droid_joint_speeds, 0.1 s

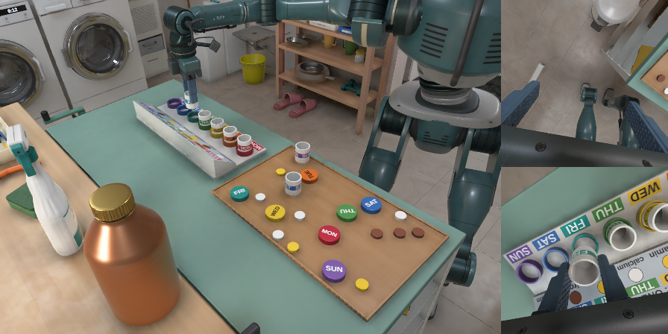R joints 121 108 -111 88 -100 98 16, 259 -649 90, -1 -1 -100, 58 81 -2, 34. L joints 115 51 -98 101 -72 98 -130, 446 242 235, 0 0 -100, 0 -100 0, 110. Torso joints 332. Base. Camera 1046 -31 596, -69 -38 -62, -45 89 -5

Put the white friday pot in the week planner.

[-0.08, 0.04, -0.13, 0.00, 0.01, -0.21, -0.01, 0.70, 0.00, 0.00, 0.00, 0.00, 0.00, 0.00, 0.00, 0.00, 0.000, 0.000, 0.000, 0.00]
